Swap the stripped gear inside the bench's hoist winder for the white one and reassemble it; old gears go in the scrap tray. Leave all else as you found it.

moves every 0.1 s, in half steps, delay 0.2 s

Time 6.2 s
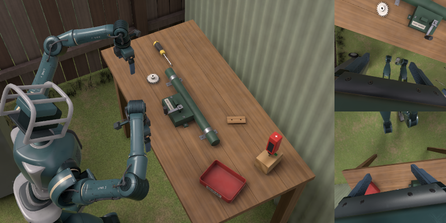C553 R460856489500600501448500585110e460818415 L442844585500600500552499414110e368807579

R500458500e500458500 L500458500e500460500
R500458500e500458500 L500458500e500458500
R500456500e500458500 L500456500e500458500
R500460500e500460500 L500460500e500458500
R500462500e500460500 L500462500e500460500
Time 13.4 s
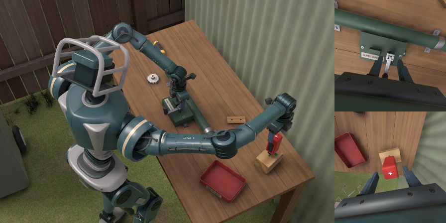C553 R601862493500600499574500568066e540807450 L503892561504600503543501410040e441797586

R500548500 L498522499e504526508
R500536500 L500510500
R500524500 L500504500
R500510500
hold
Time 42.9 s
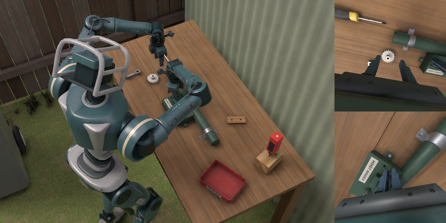C553 R497904585500600501529499596010e522821520 L476887629500600500543500410052e404814618

R500500500500500500510
R500500500500500500508
hold
hold
R500498500500500503500
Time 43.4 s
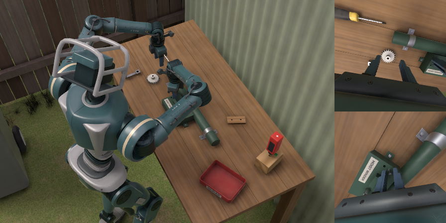C553 R497904585500600501529499596018e522821520 L476887629500600500543500410052e404814618

R500494500501500508500
R497494500506500522500
R497494500511500538500
R497494500515500551500
R497494500517500558500
R497496500519500562500
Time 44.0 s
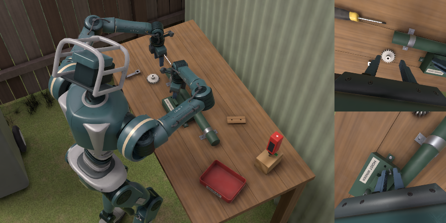C553 R496902585484599505529500596018e526824515 L476887629500600500543500410052e404814618

R497496500519500562500
R497496500517500555500
R499498502512500544500
R499500502509500529500
hold
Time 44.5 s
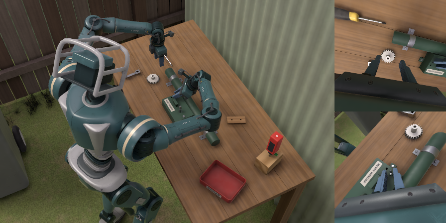C553 R496901586435574520529500596018e532842502 L476887629500600500543500410052e404814618

R498500499
hold
hold
hold
R499504502500496500500
R497506500
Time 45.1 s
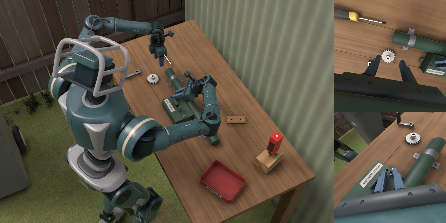C553 R496901586427564522529500596018e531847501 L476887629500600500543500410052e404814618

R497506500
R501506498498500499500
R503506500
R500500500500500500500
hold
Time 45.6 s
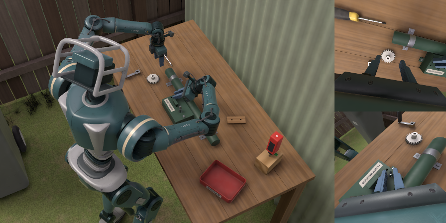C553 R496902586426564521527500596018e530848502 L476887629500600500543500410052e404814618

hold
hold
hold
hold
R500500500500500500482
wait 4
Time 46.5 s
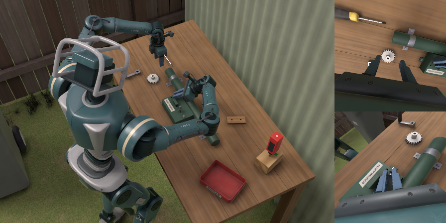C553 R496902586426564521527500596010e531848502 L476887629500600500543500410052e404814618

R500496500500500497500
R500490500498502493500
R499486502492506477500
R494488501485510456500
R490490500480512440500
R487494498474514431500
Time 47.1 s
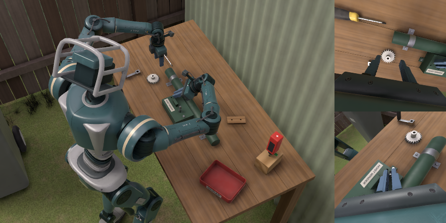C553 R495900586432570520529500596010e532844501 L476887629500600500543500410052e404814618

R488500499470516426500
R488502499469516425500
R491502498468516432500
R494502498471516439500
R494504498476512452500
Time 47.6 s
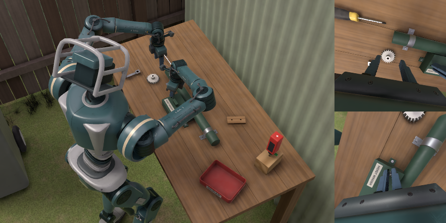C553 R492900585490599504541501591010e524821517 L476887629500600500543500410052e404814618

R496504499484508468500
R498504499490504483500
hold
R498502499
hold
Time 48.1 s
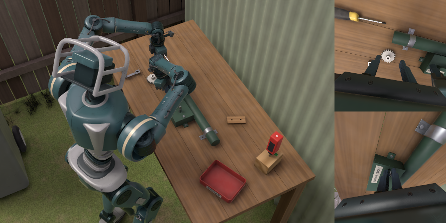C553 R491901585528595484550500586010e505818532 L476887629500600500543500410052e404814618

hold
hold
R500500500
R502502501
hold
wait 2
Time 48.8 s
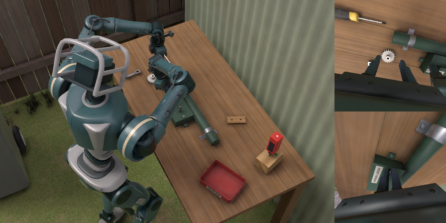C553 R491901585528595483550500586010e505818532 L476887629500600500543500410052e404814618

R498502496
hold
R500504497
hold
R500504500
R500502500
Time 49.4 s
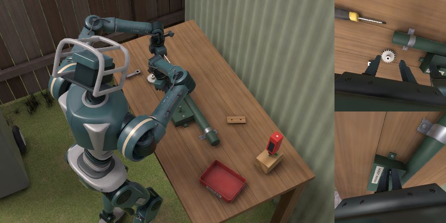C553 R491902584528595484550500587010e505818532 L476887629500600500543500410052e404814618

hold
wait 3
R500502500
R499504502
R499506502
R500506500
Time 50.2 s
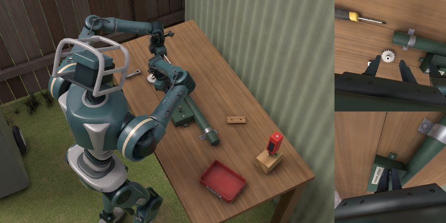C553 R491902584528595484550500587010e505818532 L476887629500600500543500410052e404814618

R500506500
hold
R500504500
R500500500
hold
hold
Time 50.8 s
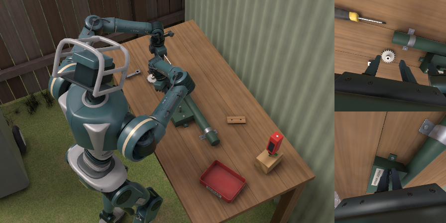C553 R490903584528595483550500587010e505819533 L476887629500600500543500410052e404814618

hold
hold
hold
R500500500500500500510
hold
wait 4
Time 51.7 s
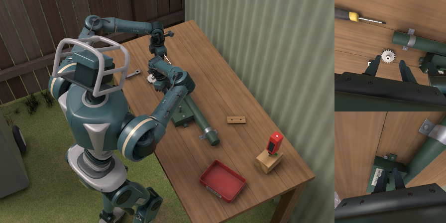C553 R490903584528595483550500587020e505819533 L476887629500600500543500410052e404814618

hold
hold
hold
hold
hold
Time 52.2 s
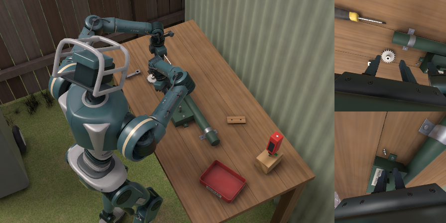C553 R490903584528595483550500587020e505819533 L476887629500600500543500410052e404814618

hold
hold
R500490500500500500516
R500478500
R500466500
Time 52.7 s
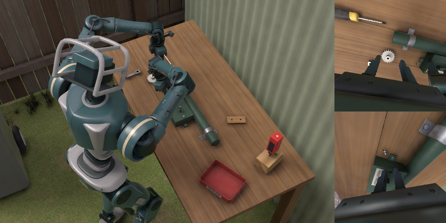C553 R490903584528595483550500587020e505819533 L476887629500600500543500410052e404814618

R502460494 L501500496
R511460466502500504500 L509500474
R522464434504502508500 L519498447
R528474411506502512500 L531496421
R532484399508500513500 L536496405
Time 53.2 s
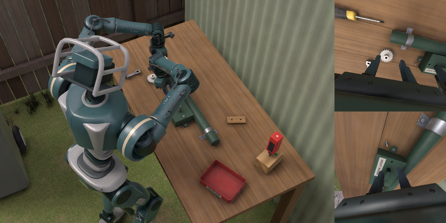C553 R492894580527595485550500587036e509813529 L477887626500600500543500410052e404814617

R530490395506500515500 L537498400
R530490395508500516500 L537498400
R531490394508500516500 L537498400e552488474
R531492394508500516500 L537498400
R529492400506500515500e544498371 L536500402
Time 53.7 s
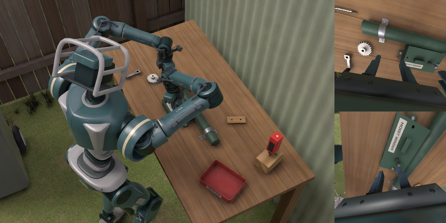C553 R500889552514599493550499587036e530804504 L487886600500600500543500410052e414812613

R528492406506500515500e529500370 L533504405500500500500
R521492421505500514500 L530512420
R515494444503500510500 L523522442
R509498472502500504500 L511526471
L503526492
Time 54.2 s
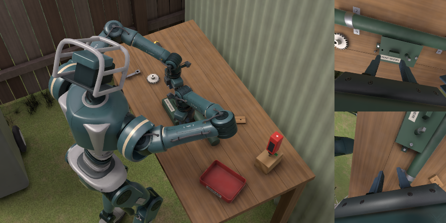C553 R507887528501600500550500587036e541804470 L496888575500600500543500410052e429811604

R500500500 L500516500
hold
hold
L499500502
hold
hold
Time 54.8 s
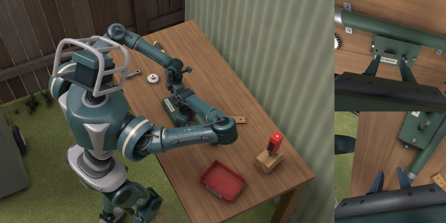C553 R508887526500600500550500587036e541805464 L497892573500600500543500410052e432814603

L500524500
L500548500500498500500
L500552500
L500542500
L500530500
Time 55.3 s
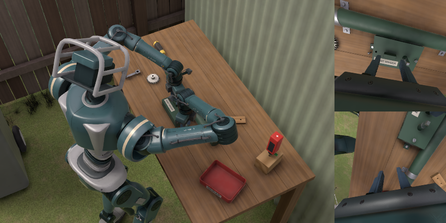C553 R508887526500600500550500587036e541805464 L497897573500600500543500410052e432817602

L500520500
L500510500
hold
L500500500
hold
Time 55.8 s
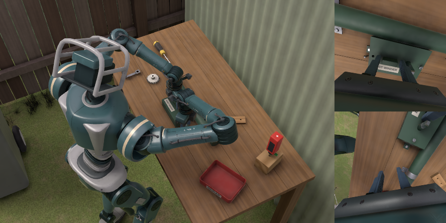C553 R508887526500600500550500587036e541805464 L497904573500600500543500410052e433821602

L500500500500500500460
L500500500500500500460
L500500500500500500460
L501500498500500500460
L501498498
L501496498
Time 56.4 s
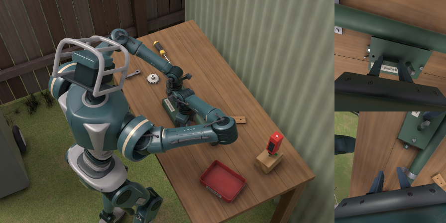C553 R508887526500600500550500587036e541805464 L497905573500600500543500410040e433821602

L501490498
L501486498
L501484498
hold
R500500500
hold
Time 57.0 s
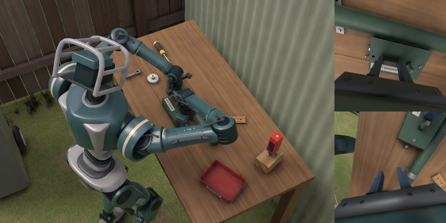C553 R508887526500600500550500587036e541805464 L497903573499600501544501410040e434820602

hold
hold
L498478499
L497454500
L498432499e492454501
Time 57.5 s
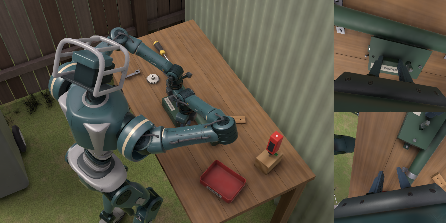C553 R508887526500600500550500587036e541805464 L497902573500600500543500410039e433820602

L493424502e484452505
L466444522e459464525
R499500504 L435480541e437480541
R491498528 L419506552
R485498556 L415518554
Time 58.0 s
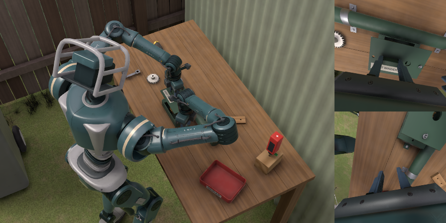C553 R508887526500600500550500587036e541805464 L494887575500600500543500410039e428810605

R482496581 L413524553
R477496598 L413526553
R474496603e475494604 L413526553
R475496604e468496601 L413526553
R475496604 L416530552
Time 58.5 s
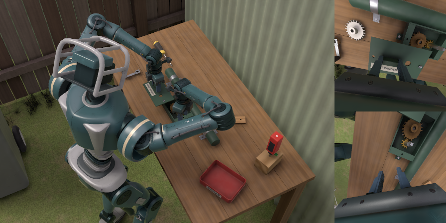C553 R504886542500600500550500587036e539804482 L471891589500600500543500410039e406811616

R475502601 L421538549e420514510
R480510585 L436550540e441516506
R486520562 L457556528
R493526532 L478556513500500500500
R498530509 L494548505
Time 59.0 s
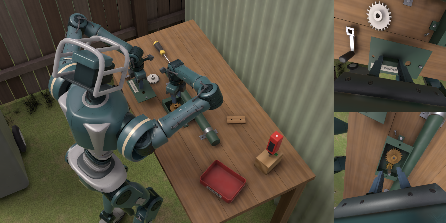C553 R497887569500600500550501587036e530807506 L449901603500600500543500410039e384814621

R503520500 L500534500
L501522498
L501512498
hold
hold
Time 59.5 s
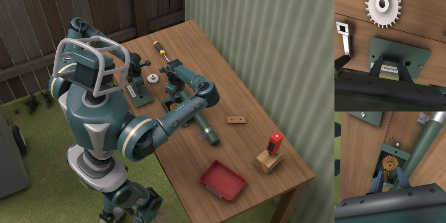C553 R497892573500600500550500587036e528810510 L446913604500600500543500410039e384820621

L500502500502500501512
hold
hold
hold
R500504500 L499496502
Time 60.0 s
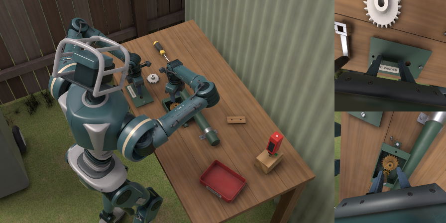C553 R497892573500600500550500587036e528810510 L447914604500600500543500410051e384821621

R501526498 L499478502
R502548497 L503458502
R500556497 L516450515
R498552499 L530452530
R500544500 L545458543
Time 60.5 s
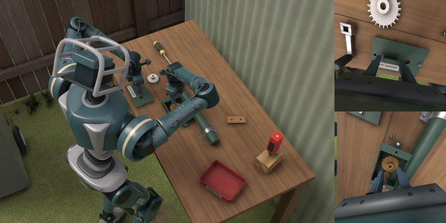C553 R497897573500600500550500587036e528813511 L447909604500600500543500410051e383818621

R503534500 L555464553
R500526500 L559468559e545492496
R500518500 L558476556e546492495
R500508500 L548488546
L535504533
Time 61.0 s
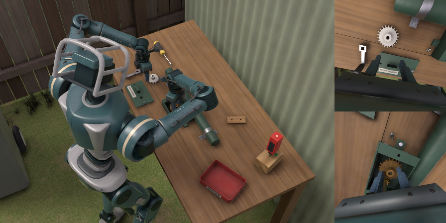C553 R497908573500600500550500587036e528820513 L459898617500600500543500410051e389815620

L518518519500500500500
L505524506
L499516502
hold
R500500500
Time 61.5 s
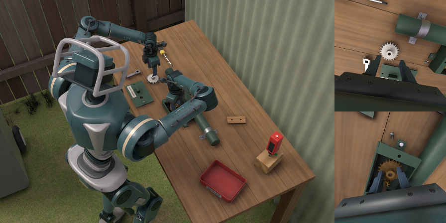C553 R497909573500600500550500587036e527820513 L467900624499600500543500410051e397817620

L500500500
L500504500500500500486
L500524503
L501546506
L502550504
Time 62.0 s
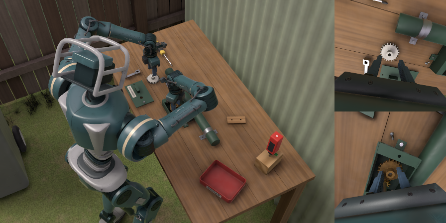C553 R497909573500600500550500587036e527820513 L467901625500600500543500410041e397818620

L502542501
L500530500
L500520500500500497500
L500512500
hold
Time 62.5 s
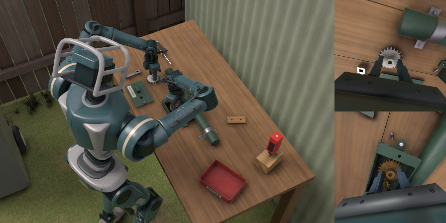C553 R497909573500600500550500587036e527820513 L467912625500600500543500410037e400824619

hold
hold
R500500500498498499464 L500498500500500500462
hold
R500500500500500500500
hold
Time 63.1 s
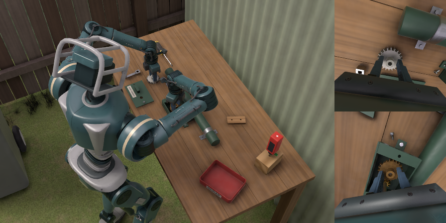C553 R497909573500600500550500587034e527820513 L467913625501600500543500410032e399824619

hold
hold
R500492500 L500494500
R500474500 L500482500
R500454500 L500466500
R500440500 L498456499
